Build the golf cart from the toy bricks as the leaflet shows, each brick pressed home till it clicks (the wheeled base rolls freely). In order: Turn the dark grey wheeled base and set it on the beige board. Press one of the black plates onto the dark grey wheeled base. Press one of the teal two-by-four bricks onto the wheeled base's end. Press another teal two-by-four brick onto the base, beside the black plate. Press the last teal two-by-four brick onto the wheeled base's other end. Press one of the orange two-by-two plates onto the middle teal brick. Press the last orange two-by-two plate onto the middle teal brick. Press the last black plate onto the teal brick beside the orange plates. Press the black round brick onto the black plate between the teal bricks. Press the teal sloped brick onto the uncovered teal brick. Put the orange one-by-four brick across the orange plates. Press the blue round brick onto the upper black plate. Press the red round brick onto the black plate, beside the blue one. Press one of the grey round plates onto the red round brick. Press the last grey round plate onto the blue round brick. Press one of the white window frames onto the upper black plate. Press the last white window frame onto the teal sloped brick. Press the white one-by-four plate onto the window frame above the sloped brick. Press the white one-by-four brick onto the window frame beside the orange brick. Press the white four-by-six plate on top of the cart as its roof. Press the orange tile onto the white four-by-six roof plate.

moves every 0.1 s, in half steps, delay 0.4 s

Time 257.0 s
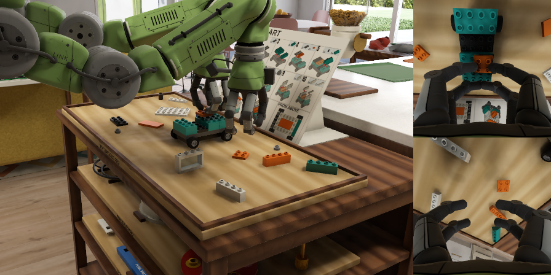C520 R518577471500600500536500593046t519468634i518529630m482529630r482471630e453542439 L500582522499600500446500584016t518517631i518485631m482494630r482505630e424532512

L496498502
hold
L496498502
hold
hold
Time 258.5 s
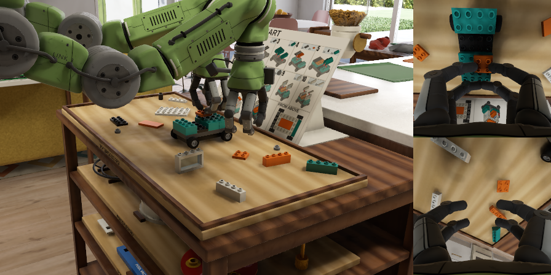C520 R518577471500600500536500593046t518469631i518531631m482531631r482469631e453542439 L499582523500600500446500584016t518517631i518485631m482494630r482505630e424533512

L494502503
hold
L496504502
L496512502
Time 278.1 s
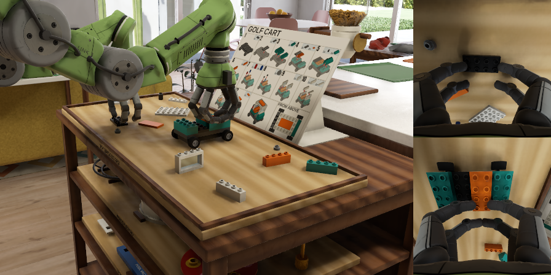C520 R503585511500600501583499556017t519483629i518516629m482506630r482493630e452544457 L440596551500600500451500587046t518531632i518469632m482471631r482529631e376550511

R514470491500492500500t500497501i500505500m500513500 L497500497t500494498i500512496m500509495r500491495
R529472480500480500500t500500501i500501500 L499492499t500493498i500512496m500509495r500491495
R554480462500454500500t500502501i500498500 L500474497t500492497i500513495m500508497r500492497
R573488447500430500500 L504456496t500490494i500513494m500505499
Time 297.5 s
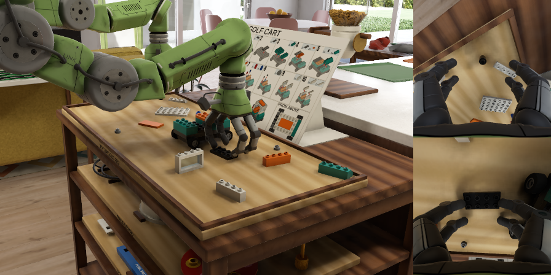C520 R511596493500600499437500578054t519465635i518535635m482536635r482465635e451545446 L459588610500600500600500504092t519556647i518448646m482446647r482554647e407522552

Lt500491500i500512500m500512500r500488500
Lt500491500i500505500m500511500r500489500
L500498494t500490500i500505500m500505500r500495500
L501498493t500488500i500503500m500504500r500496500
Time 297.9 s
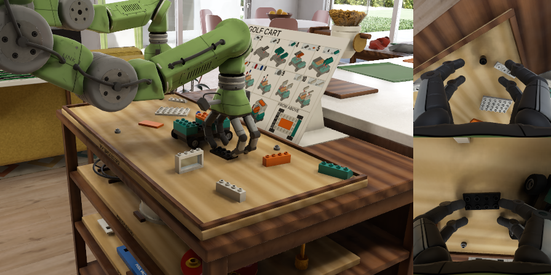C520 R511596493500600500437500578054t519465635i518535635m482536635r482465635e450546446 L459588610500600500600500504069t519547646i518462646m482460647r482540647e407523552

L500498494t500499500i500502500
Lt500497499i500509498m500510498r500490498
Lt500497500i500501500m500501500r500499500
hold
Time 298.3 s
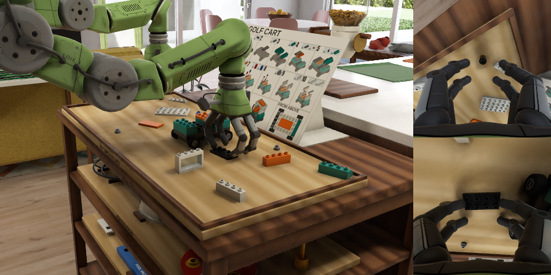C520 R511596493500600500437500578054t519465635i518535635m482536635r482465635e450546446 L459588609500600500600500504049t518536647i518471646m482471647r482529647e407523551

Lt500496501
R499500499t500505495i500495495m500495495r500505495 Lt500499500i500502500m500502500r500498500
Rt500510495i500490495m500489495r500510495 Lt500498500i500499500m500499500r500501500
R499502499t500506498i500494498m500488496r500511496
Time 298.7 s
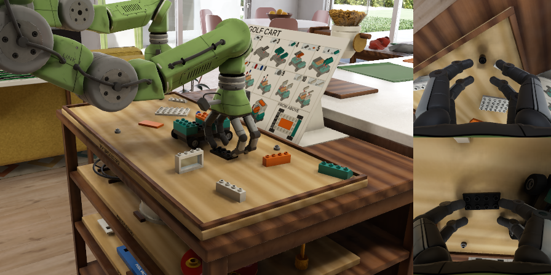C520 R511596493500600500437500578054t519465635i518535635m482536635r482465635e450546446 L459588609500600500600500504039t518530646i518475646m482475646r482525646e407523551

R500504497t500499502i500499501m500490499r500510499
R500504497m500495500r500505500
Rm500495500r500505500
R500506497t500503499i500494499m500498499r500503499
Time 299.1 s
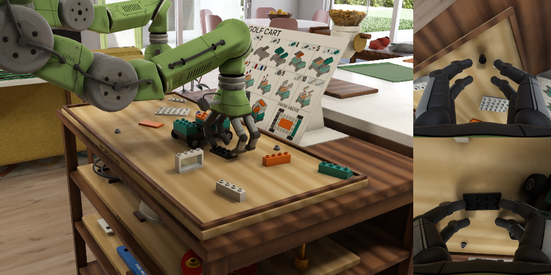C520 R511596493500600500437500578053t519467633i518536633m482527631r482473631e450546446 L459588609500600500600500504037t518527647i518474646m482474647r482526647e407523551

Rt500505498i500492498m500496498r500504498
R498504496
R498498496
R500484497
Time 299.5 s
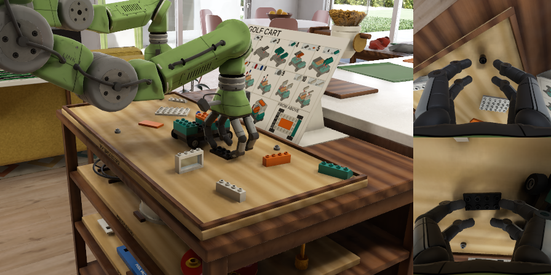C520 R511597493500600500437500578054t519465634i518535634m482521630r482479631e451546446 L459588609500600500600500504038t518527647i518473646m482473647r482527647e407523551

R499464499
R498442511501502499500
R494428536500504500500t500508496i500488495m500496499r500504499
R493430564500506500500
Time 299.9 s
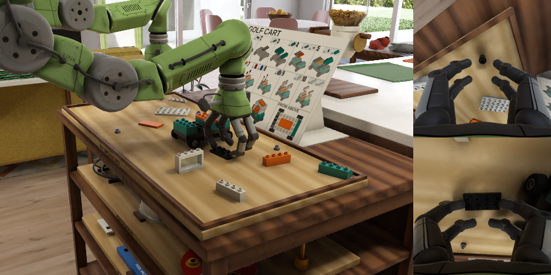C520 R511596493500600500437500578054t519465634i518535633m482518629r482482629e451546446 L459588609500600500600500504038t518527647i518473646m482473647r482527647e407523551

R490450588500508500500t500509495i500486494m500495498r500505498
R490470600500508500500
R490480602500508500500t500511496i500484494m500497499r500504498
R490490585501506501500
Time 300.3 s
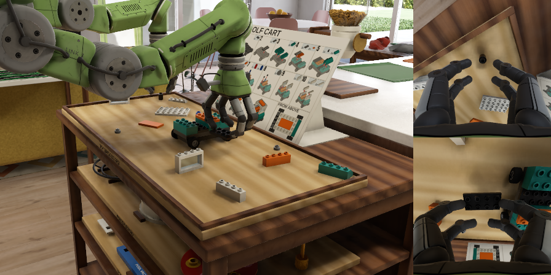C520 R510582501500600500440500580054t519465633i518536633m482516628r482484628e453539452 L459588609500600500600500504038t518527647i518473646m482473647r482527647e407523551

R492506553503504500500i500483494m500497499r500503499
R495516523
R497510506
hold
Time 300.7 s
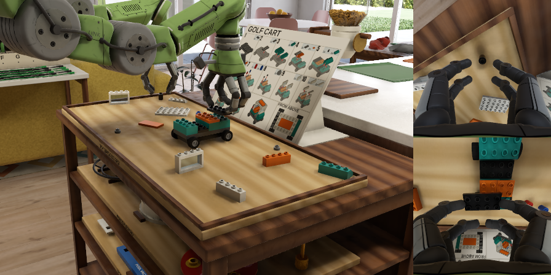C520 R509578519500600499444501583054t519465632i518536633m482512627r482488627e457533462 L459588609500600500600500504038t518527647i518473646m482473647r482527647e407523551

hold
hold
hold
hold
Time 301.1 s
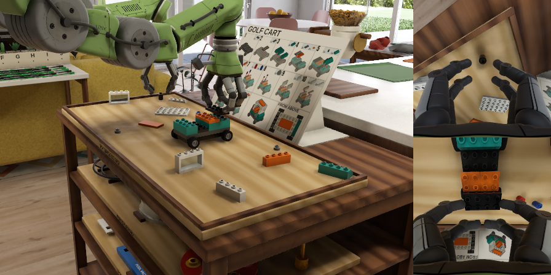C520 R508580525500600500445500583054t519465633i518536633m482510626r482490626e458531467 L459588609500600500600500504038t518527647i518473646m482473647r482527647e407523551

R500500494
hold
hold
hold
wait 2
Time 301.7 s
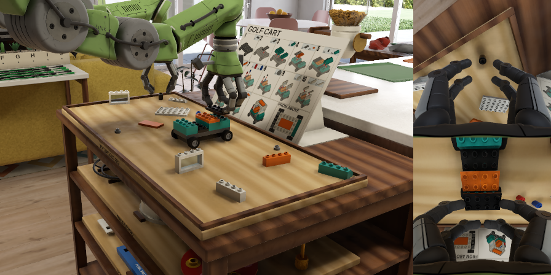C520 R508580525500600500445500583054t519465633i518536633m482510626r482490626e458531467 L459588609500600500600500504038t518527647i518473646m482473647r482527647e407523551

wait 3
R501504496
R504508496
R501508496
R500506497
R498504496
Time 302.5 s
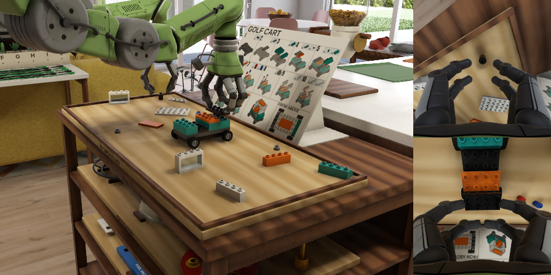C520 R508581525500600500445500583054t519465633i518536633m482510626r482490626e458532467 L459588609500600500600500504038t518527647i518473646m482473647r482527647e407523551

R498502493
R497502497
R496502502
R496502499
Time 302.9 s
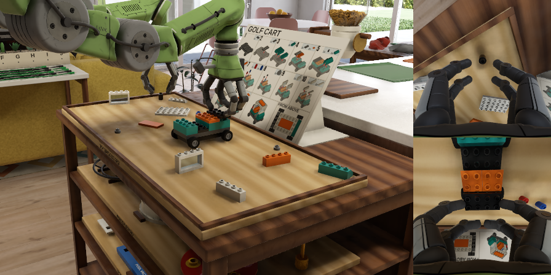C520 R509583525500600500445500583054t519465633i518536633m482510626r482490626e458532467 L459588609500600500600500504038t518527647i518473646m482473647r482527647e407523551

R498504496
R500510494
R498518493
R495524490
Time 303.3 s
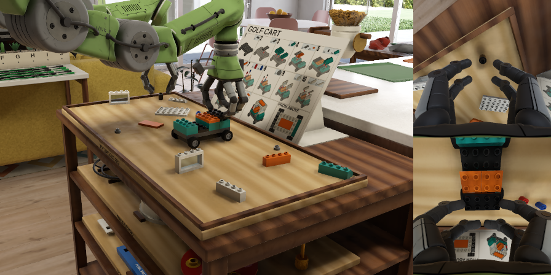C520 R508583525500600500445500583054t519465633i518535632m482510626r482490626e458532467 L459588609500600500600500504038t518527647i518473646m482473647r482527647e407523551

R495530490
R495534490
R495538490
hold
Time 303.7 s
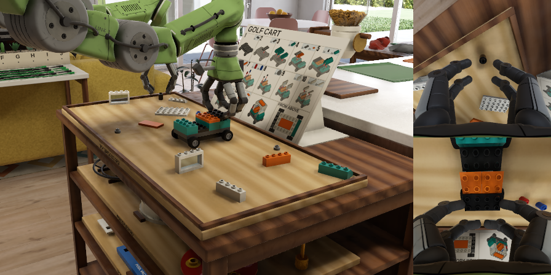C520 R508584524500600501445500583055t519465631i518536631m482510626r482490626e458533467 L459588609500600500600500504038t518527647i518473646m482473647r482527647e407523551

Rt500509499i500486498m500504501r500496501
Rt500507500i500489500m500507503r500494503
hold
hold
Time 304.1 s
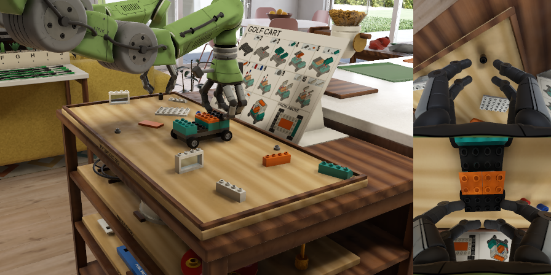C520 R508585524500600501445499583055t519465630i518537629m482510626r482490626e458533467 L458588609500600500600500504038t518527647i518473646m482473647r482527647e407523551

hold
hold
hold
hold
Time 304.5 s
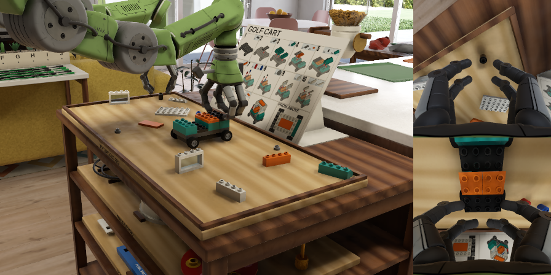C520 R508585524500600501445499583056t519465629i518537629m482516629r482485629e458533467 L459588609500600500600500504038t518527647i518473646m482473647r482527647e407523551

hold
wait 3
R497520494t500504501i500493501 L504508498t500496500i500503500m500504500r500496500
R498512496t500501500i500498500 L507514498t500495500i500504500m500505500r500495500
R500504497t500499501i500500501m500501500r500499500 L504516498t500495500i500504500m500505500r500495500
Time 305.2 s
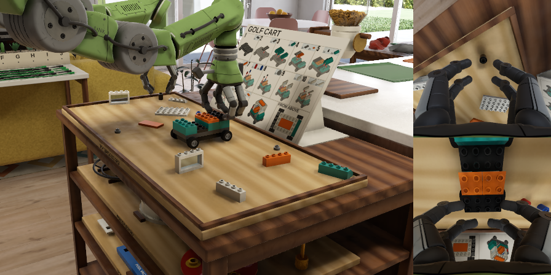C520 R508586524500600501445499583056t519465629i518537629m482517629r482484629e458533466 L458588609500600500600500504038t518527647i518473646m482473647r482527647e407523551

R501498499t500499502i500502502m500502500r500498500 L501514499t500495500i500504500m500505500r500495500
R500496497t500498503i500503504m500503500r500497500 L500512497t500495500i500504500m500505500r500495500
R498496496t500498504i500504505m500503500r500497500 L498508496t500495500i500504500m500505500r500495500
R497486494t500494509i500505510m500509501r500491501 Lt500495500i500504500m500505500r500495500
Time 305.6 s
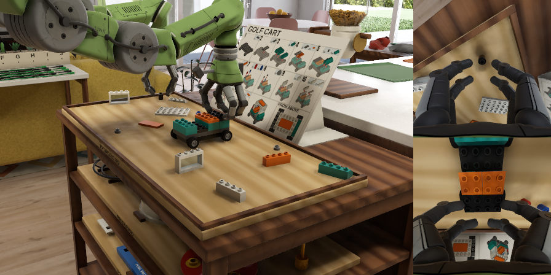C520 R508585524499600500445499583056t519465629i518537629m482517629r482484629e458533467 L459590609500600500600500504031t518523647i518476646m482476647r482524647e407523552

R500472494t500496509i500502509m500515505r500485503 Lt500495500i500504500m500505500r500495500
R509468487t500499506i500498505m500514506r500485506 Lt500495500i500504500m500505500r500495500
R523474475501498499500t500502500i500494499r500489505 L500500497t500495500i500504500m500505500r500495500
R542484454501494499500t500505496i500493495 Lt500495500i500504500m500505500r500495500
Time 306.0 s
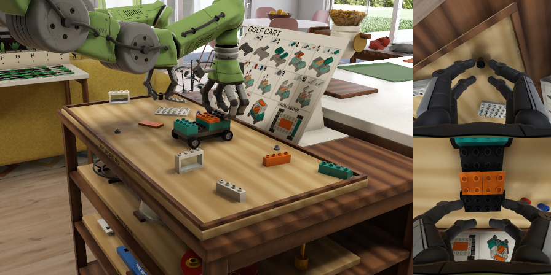C520 R508585524500600500445500583062t519462633i518541633m482520629r482481629e458533467 L460593609500600500600500504021t519517647i518480646m482481647r482519647e407524552

R561490436503490497500m500502501 Lt500501500i500499500m500505500r500495500
R569494428503488497500t500503496 Lm500505500r500495500
R570496426503488494500 L498496496m500505500r500495500
R570498426503486494500e530490468 L498476496i500501500m500505500r500495500e503500503
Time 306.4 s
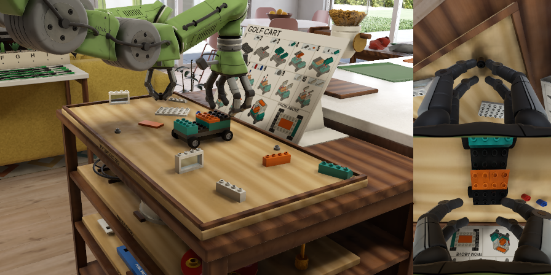C520 R513579520501600501443500582061t519461639i518538638m482534635r482466635e460531464 L460593609500600500600500504013t519512647i518483647m482488647r482512647e407524551

R570496426503486494500 L498454490t500488495i500517494m500515493r500485493
R570494426505484494500 L507442463500508500500t500476488i500532484m500529481r500471481
R572496425505484494500 L515442433500516500500t500497499i500504499m500506498r500494498
R572496425505484494500 L524458408499522501500t500487494i500520491m500521489r500479489
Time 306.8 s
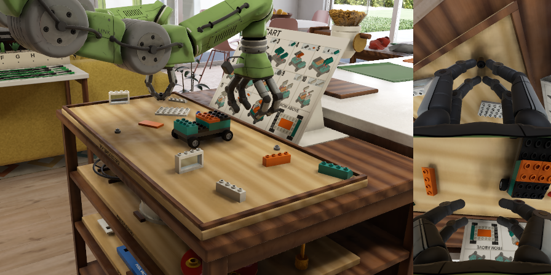C520 R529578505503600503436500576055t519464635i518536636m482535635r482465635e466531457 L460591609500600500600500504015t519513647i518482647m482493647r482507647e407525551

R572496425505486494500 L528480395499526501500t500477487i500535480m500534477r500465477
R570498426505486494500 L529492391499530501500t500472482i500541473m500541468r500459468
R572496428503486494500e525490482 L528494393499532501500e499492445
R568498429503490494500 L528494393499536501500t500472483m500540469
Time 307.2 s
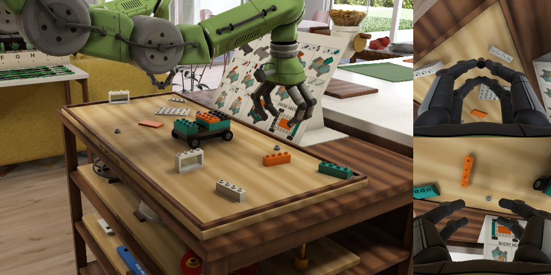C520 R542578492506600507428499569055t519464635i518536636m482535635r482465635e471530451 L462581600501600501600499497011t519511646i518484646m482494646r482506646e406524546

R562502435504492496500 L526494391499538501500r500460469
R545510451503494497500 L526492391499538501500t500473484
R526518472 L526494391499538501500
R508514488 L527494394497538500500
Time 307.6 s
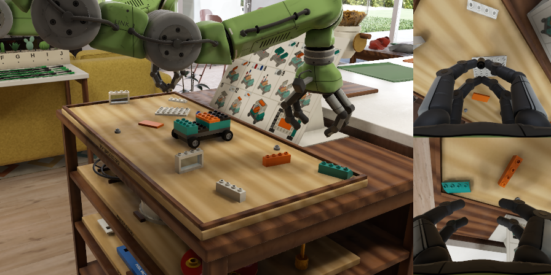C520 R558578476508599511421500561055t519464635i518536636m482535635r482465635e479526444 L468579578500600501597500475009t519510645i518485646m482495646r482504646e405526534

R500504497 L525494396497538500500
L525492396499536499500
L525492396499534499500
L528492395499534501500
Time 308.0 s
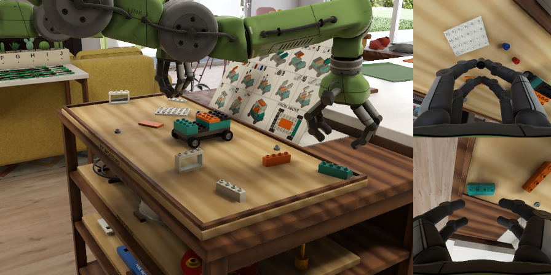C520 R567581467508599513419499559055t519464635i518536636m482535635r482465635e487522439 L475577552500600501584501446009t519510645i518485646m482495646r482504646e405526521

L528494395499530501500
L525496398499526499500
L521500406499520499500
L517506431499514499500
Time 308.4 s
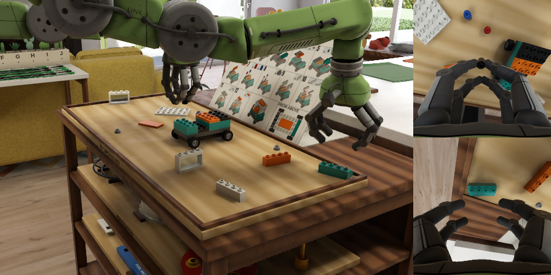C520 R567581467509599513419500559055t519464635i518536636m482535635r482465635e487522439 L481576532500600501570500428009t519510645i518485646m482495646r482504646e406525515

L508512459499508499500
L502510483
hold
hold
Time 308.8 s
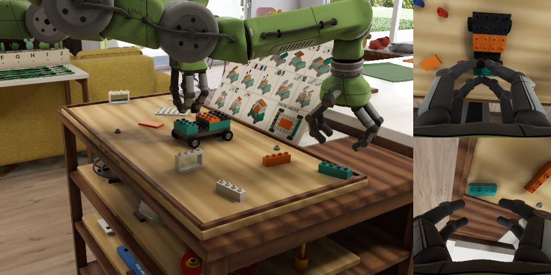C520 R567581467509599513419500559055t519464635i518536636m482535635r482465635e487522439 L487576511500600501556501417009t519510645i518485646m482495646r482504646e410524507

hold
hold
hold
R494496503 L496500502
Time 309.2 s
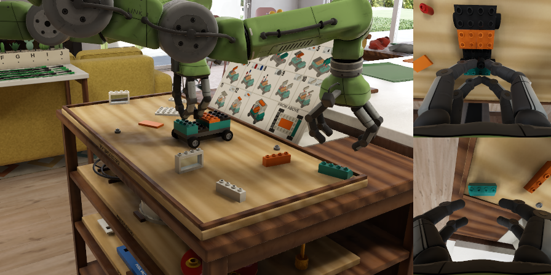C520 R567581467509599513419500559055t519464635i518536636m482535635r482465635e487522439 L488578508500600500554500416009t519510645i518485646m482495646r482504646e411525505

L494500503
hold
hold
R494498500
hold
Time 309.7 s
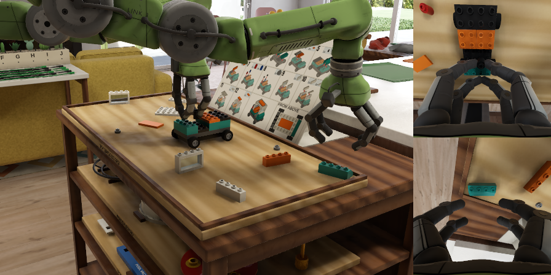C520 R567581468509599513419500559055t519464635i518536636m482535635r482465635e486522439 L487578508500600500554500416009t519510645i518485646m482495646r482504646e410526505

Rt500498502i500501501m500502501r500498502
Rt500490508i500510507m500510507r500489508
Rt500478512i500524512m500524512r500476512
Rt500468509i500529510m500529510r500472510
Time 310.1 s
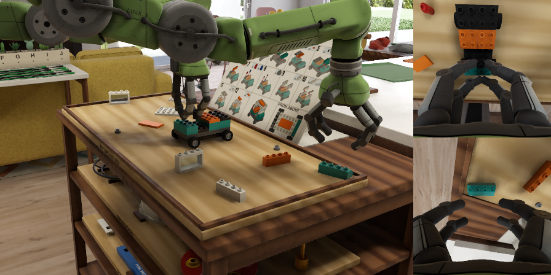C520 R567581468509599513419500559055t519464635i518536636m482535635r482465635e486522439 L487578508500600500554500416009t519510645i518485646m482495646r482504646e410526505

Rt499472504i500524505m500525505r500476505
Ri500517500m500517500r500483500
Lm500539469r500461469
Ri500504499 Lm500538469r500462469
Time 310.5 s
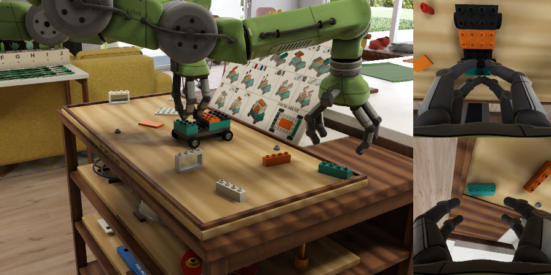C520 R567581468509599513419500559087t519449645i518552645m482552645r482448645e486522439 L487578508500600500554500416009t519510645i518485646m482495646r482504646e410526505

Li500541473
Lm500502496r500498496
Lm500489501r500510501
Lm500483505r500516505
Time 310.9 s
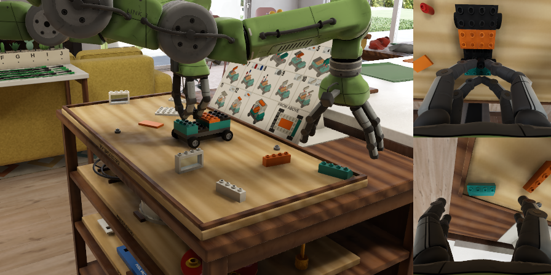C520 R567581468509599513419500559126t518426647i518574647m482574646r482426647e486522439 L487578508500600500554500416009t519510645i518485646m482495646r482504646e410526505

Lm500482505r500518505
Lm500482504r500518504
Lm500485501r500515501
Lm500486501r500514501
